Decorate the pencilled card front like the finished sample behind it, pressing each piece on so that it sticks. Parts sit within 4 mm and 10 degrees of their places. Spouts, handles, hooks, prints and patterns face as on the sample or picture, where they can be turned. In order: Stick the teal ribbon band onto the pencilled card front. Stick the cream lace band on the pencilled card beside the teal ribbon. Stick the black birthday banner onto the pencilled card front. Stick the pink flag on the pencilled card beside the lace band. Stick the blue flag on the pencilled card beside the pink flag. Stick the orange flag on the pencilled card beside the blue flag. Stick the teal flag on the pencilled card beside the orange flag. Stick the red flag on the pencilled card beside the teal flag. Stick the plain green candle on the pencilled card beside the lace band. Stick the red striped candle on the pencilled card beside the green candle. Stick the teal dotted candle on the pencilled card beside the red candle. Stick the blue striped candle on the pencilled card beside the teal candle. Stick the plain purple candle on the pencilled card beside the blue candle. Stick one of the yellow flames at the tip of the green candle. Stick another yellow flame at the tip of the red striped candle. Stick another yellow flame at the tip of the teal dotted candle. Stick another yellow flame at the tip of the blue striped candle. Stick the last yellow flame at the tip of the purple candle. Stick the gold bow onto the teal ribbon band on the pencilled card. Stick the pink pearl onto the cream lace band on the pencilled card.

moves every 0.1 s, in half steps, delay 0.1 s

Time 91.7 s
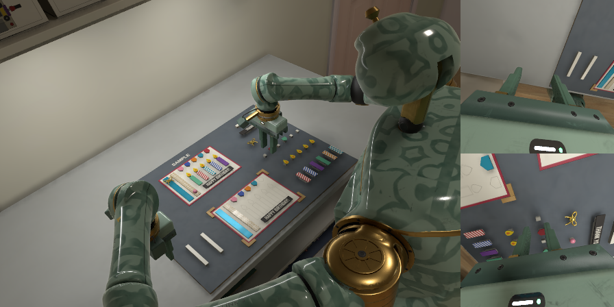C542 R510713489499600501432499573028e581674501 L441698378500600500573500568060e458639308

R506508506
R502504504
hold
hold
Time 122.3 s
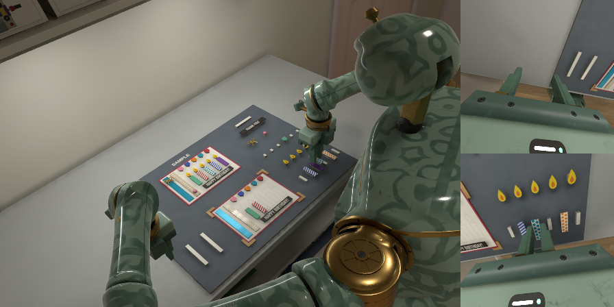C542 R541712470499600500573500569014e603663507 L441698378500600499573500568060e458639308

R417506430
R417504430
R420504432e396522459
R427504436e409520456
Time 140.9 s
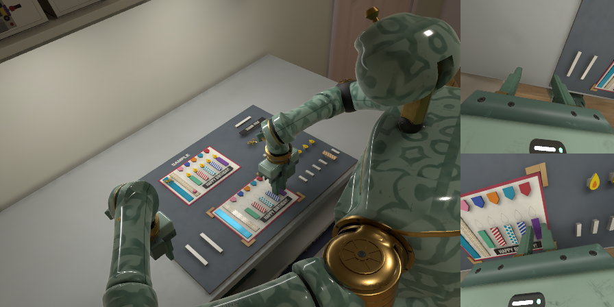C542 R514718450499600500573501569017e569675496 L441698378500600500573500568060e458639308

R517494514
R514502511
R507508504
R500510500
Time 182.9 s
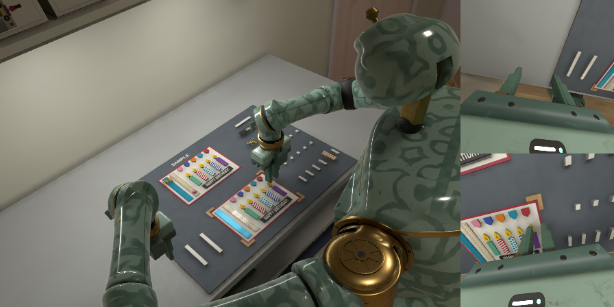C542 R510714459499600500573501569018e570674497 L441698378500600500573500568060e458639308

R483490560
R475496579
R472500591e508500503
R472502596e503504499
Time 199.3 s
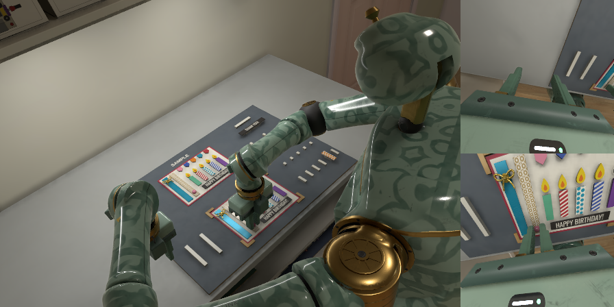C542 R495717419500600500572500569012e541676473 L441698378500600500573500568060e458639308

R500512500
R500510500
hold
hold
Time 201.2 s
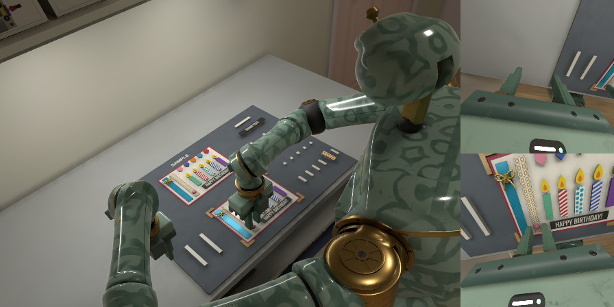C542 R495715419499600500572500569019e540674473 L441698378500600500573500568060e458639308

hold
hold
hold
R500502500
R501506498
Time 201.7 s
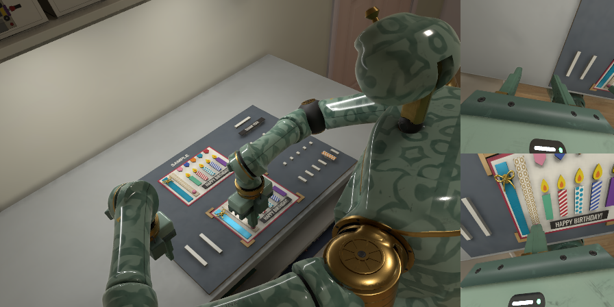C542 R494715419500600500573500568000e540674473 L441698378500600500573500568060e458639308

R503508499
R503510499
R502510501
R500508500e505514496
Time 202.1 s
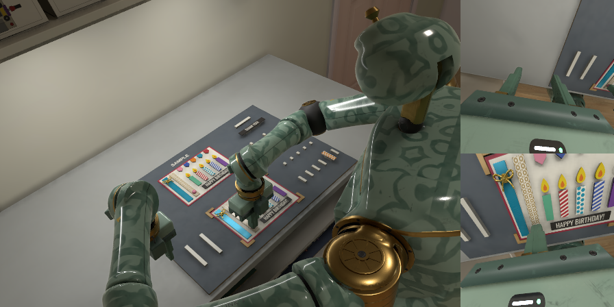C542 R495717419499600500573500568000e541675473 L441698378500600500573500568060e458639308

hold
hold
hold
R502498501
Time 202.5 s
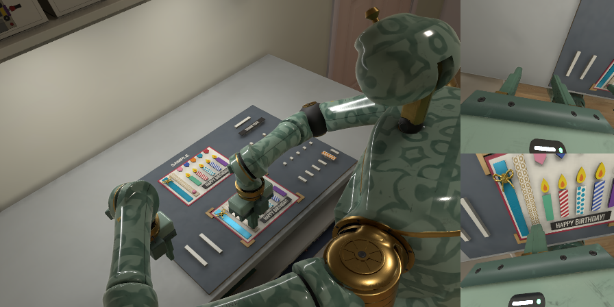C542 R494717419499600500573500568000e541676473 L441698378500600500573500568060e458639308

R502488501500498500500
R500472500
R503458502500496500540
R514452519500492500540
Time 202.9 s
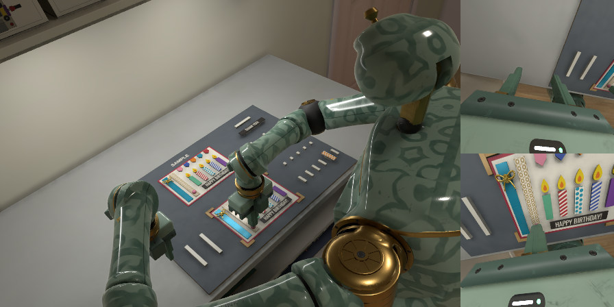C542 R494714419499600500572500569000e540674474 L441698378500600500573500568060e458639308

R529454540500490500540e517468544
R544462564500490500515e541478562
R558470580500488500500e561482572
R563474588500488500500e573484575
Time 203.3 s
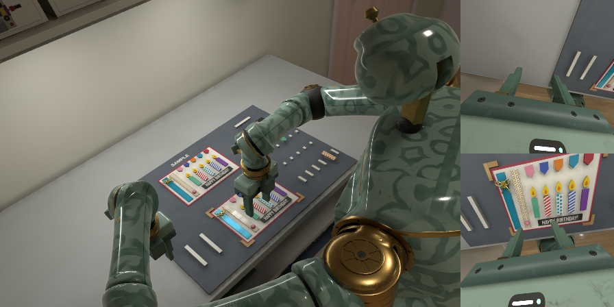C542 R500705427499600500568501574055e543667483 L441698378500600500573500568060e458639308

R564476589501488498500e581482571
R564478589501488498500e588482563
R565476587501488498500e592482557
R561480579501488498500e587482546
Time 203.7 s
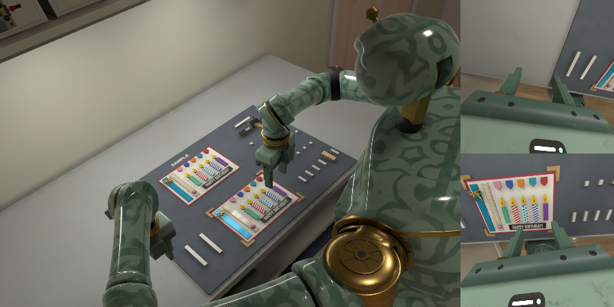C542 R513699446498600500561501579055e560664498 L441698378500600500573500568060e458639308

R552482571501490498500e580484535
R540484556501492498500
R533488545501494498500
R523492531501496498500
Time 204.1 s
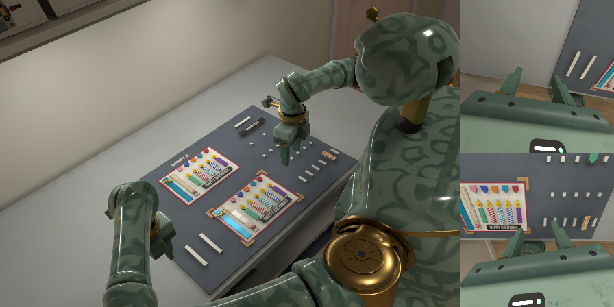C542 R525695462498600500554501584055e580660507 L441698378500600500573500568060e458639308

R514496519
R508498510
hold
hold
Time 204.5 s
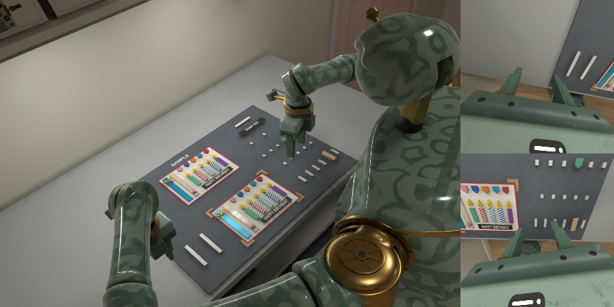C542 R528694465499600501553500585055e584659508 L441698378500600500573500568060e458639308

hold
hold
hold
hold
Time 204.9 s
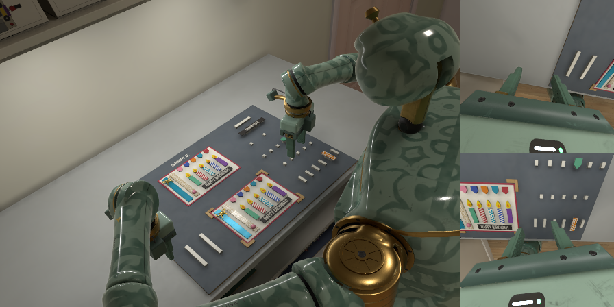C542 R528694465499600501553500585055e583659508 L441698378500600500573500568060e458639308

hold
hold
hold
hold
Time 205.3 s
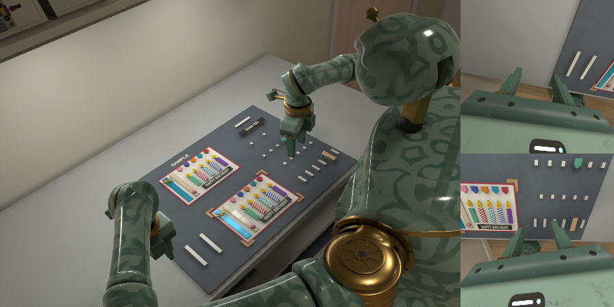C542 R528694465499600501553500585055e583659508 L441698378500600500573500568060e458639308

done
